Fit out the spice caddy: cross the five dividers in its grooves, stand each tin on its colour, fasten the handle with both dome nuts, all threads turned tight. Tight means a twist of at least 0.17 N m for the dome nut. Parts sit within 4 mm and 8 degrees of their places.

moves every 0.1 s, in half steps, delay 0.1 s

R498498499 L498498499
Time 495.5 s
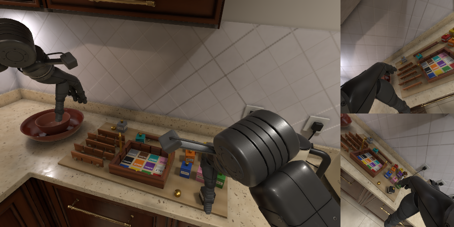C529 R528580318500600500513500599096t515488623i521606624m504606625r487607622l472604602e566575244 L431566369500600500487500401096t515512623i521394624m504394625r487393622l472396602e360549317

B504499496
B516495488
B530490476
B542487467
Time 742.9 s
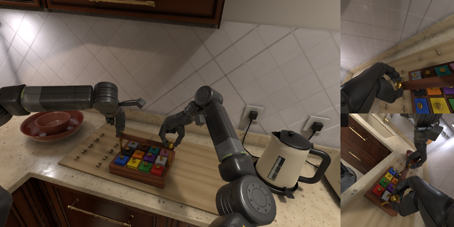C529 R510604381500600500404500527016t514532624i524563626m506563625r490540563l479539557e550586309 L458604395500600500504500400017t515469624i523436625m506437625r491460563l479461557e382560352

R501498496500592500500t503519494l501501498 L499498498500588500500i499510497r500500497l501500497e434530501
R501498496500604500500t503517495i498489497m499492497r500500497l500500498 L499498498499600498500
R499498496502608499500t504519494r500500497l500500498 L499496498499604498500t500483494r500500497
R499498498502608499500i498488496l500500498e520468472 L499496498500604500500m501508497r499500497l500500498
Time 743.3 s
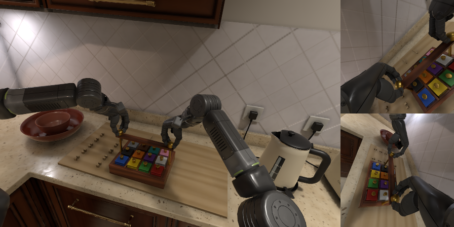C529 R510604381501600499442501581016t514532624i525563626m506563625r490540560l479540554e560585300 L458604395500600499442499418016t516468624i524437625m505437624r491460560l480461554e369568352

R499498498500610500500r500501497l500501498 L499496498500604500500e486548510
R501498498500610500500l500501498 L499496498500604500500
R499498498500608500500 L500496500502604499500r500499499l500499499
R499498498502610499500 L502498499501604498500
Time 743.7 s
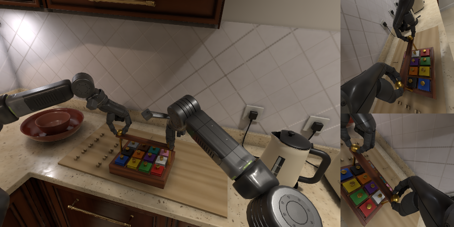C529 R510604381500600499514501599016t515532624i525563626m506562625r490541557l478541552e558576300 L458604396499600500403499477016t516468624i524437625m506437625r490460558l479461553e370577355

R499498498500602500500i497488496r500501499l500501499 L501498498499598498500
R501496498500568500500 L501496498500566500500t499483494r500499499l500499499e559506513
R501496498500528500500e481488513
Rr499502499 L503496495502506501500
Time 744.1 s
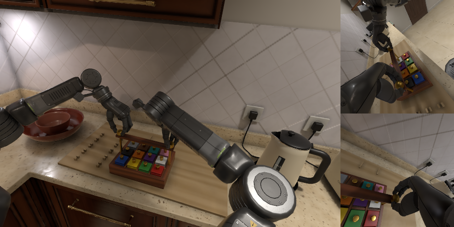C529 R510604381500600500559500581016t515532624i524563626m506562625r490541556l478542551e550573306 L458604396501600500403501523016t516468624i524437625m506438624r490459557l478459552e380580357

Lr500499499l500499499
Rt503517495i498489497m500494498
Rt502514496i498491497m500496498
R501498498501498502500t501507498i499495498m500498499 L501496498501498502500t499491498i499504499m500504499
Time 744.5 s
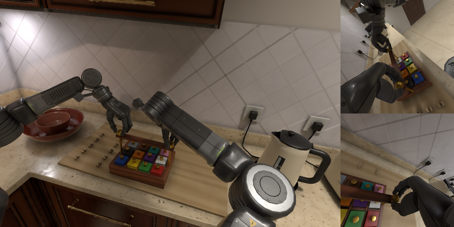C529 R510604381500600499559500581016t515531624i525563626m506562625r489543556l478542551e550572306 L458604396501600500403501524016t516469624i524438625m506438624r490458556l478458551e380580357

R501498496501494502500t500501500i500500499m500499500 L501496498501494502500t501500500i500501500m500501500r500501500l500501500
R501498496500486500500t500499500i500501500m500501500 L501498498501484502500t500501500i500499500m500499500
R501496496500472500500t500499500i500501500m500502500 L499498498500472500500t500501500i500498500m500498500
R499498496500448500500t500498500i500502500m500503500 L499498498500450500500t500501500i500497500m500497500
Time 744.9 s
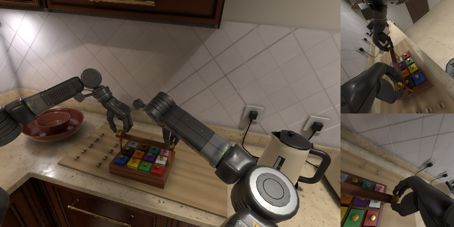C529 R510603381500600499550500587019t515530625i525565626m506564625r489543556l478542551e552573305 L458604396500600500401500513020t516472624i524436625m506437625r491459556l478459551e377579357

R499498496500420500500t500498500i500502500m500503500 L499498498501422502500m500497500
R501500496501400502500t500496500i500504500m500503500e542532464 L499498496500402500500t500501500e449464480
R501498496501392502500i500503500 L500498494500398500500
R501498498501390502500 L501498496499396498500i500499500m500499500r500501502l501500501
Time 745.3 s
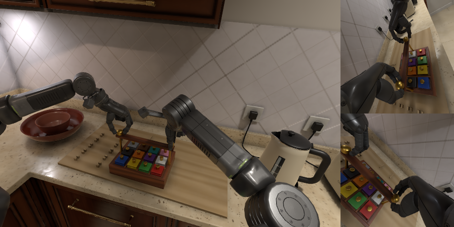C529 R510604380500600499489501599026t515526625i525569626m506567625r489543556l478542551e560579298 L458604396499600500411499454023t516472624i525434625m506434625r491459556l478459551e368574353

R502496499501390502500i499500500r500498502l501498502 L501496498499396498500t500501500m500499500r500499505l501501505
R502498501501390502500 L502498499500394500500i499499500m500499500r500500505l501501504
R500498500502390501500r500499502 L499498498500394500500t499501500i499499500m500499500r500500503l500501503e557448495
R498498499502390501500r500500502l500500503 L501498498500396500500r499499504l501502503
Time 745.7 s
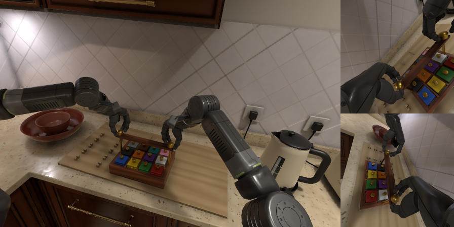C529 R510603381500600499423501564028t515525625i524569626m506568625r490541558l479540552e558585303 L458604396500600499464499407025t515473624i524433625m506433625r491459561l479460555e373564352

R498498499502390499500r500500502l500500503 L499496496500394500500r499499504e584458497
R498498499500414500500m501500500r500499506l501499503 L499498496501416502500t500501500l500500502
R498498499500454500500l501498503 L499496498501454502500r500500502l500500501
Rr500499504l501499503 Lr500501501l500499501
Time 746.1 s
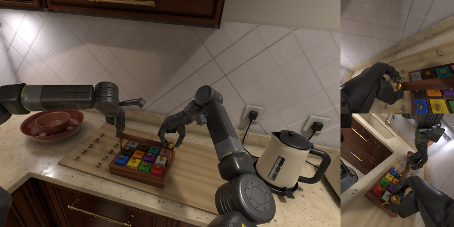C529 R510604381499600500401499511028t515525625i524569626m506568625r490540563l479539556e546584312 L458604396500600500519500402026t515474624i524432625m506433625r490459565l479462558e386558351

Rr500500502 Ll500500501
Rr500500502 Lr500501501
Ri500499500l500500501 Ll500500501
hold
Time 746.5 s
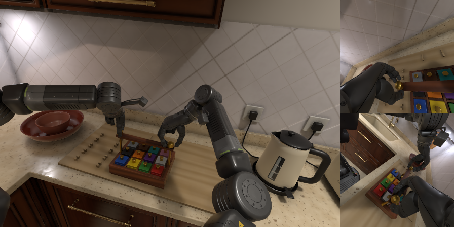C529 R510603381500600500401500511027t515525625i524568626m507568625r490540565l479538558e546584312 L458604396500600500520500402027t515474624i524432625m506433625r490460566l478462559e386558351

Rl500501501
R498498501
L497498497
R498498499
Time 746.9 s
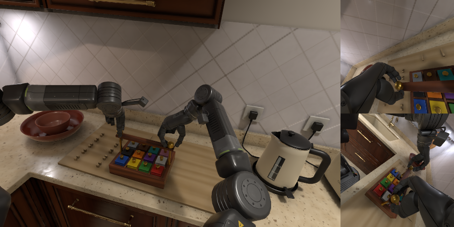C529 R510604381500600500401500511027t515525625i524568626m507568625r490540566l478539559e546584313 L458604396500600500520500402027t515474624i524432625m506433625r490460566l478461559e386558351

hold
hold
Rt500503500i500496500m500497500 L499498498502502499500t500497500i500502500m500502500
R499498498502502499500t500506500i500494500m500495500 Lt500495500i500504500m500504500
Ri500494500 L499498496500502500500i500504500
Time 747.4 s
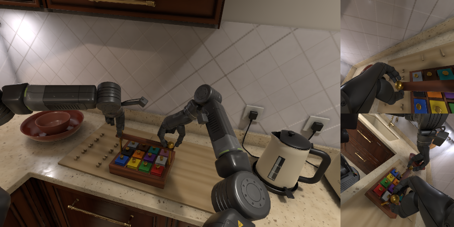C529 R510604381500600500401500511024t515527625i524566626m507566625r490540566l479539559e546584313 L458604396500600500519500402025t515473624i524433625m506433625r490460566l478461559e386558351

R499498498500502500500t500505500i500494500m500495500 L499496496500504500500t500496500i500505500m500504500
R499498498500504500500t501503499i499497499m500498499 L499496496500506500500t500496500i500505500m500499500
R499498498500510500500t501511497i499494498m499495498r500500498l500500499 L498498499500510500500t500498499i500501499m500501499
R501498498500522500500t502519493i498491496m499492496r500500497l501500497 L499498498500522500500t501491497i499504498m500505498r500500498l501499498
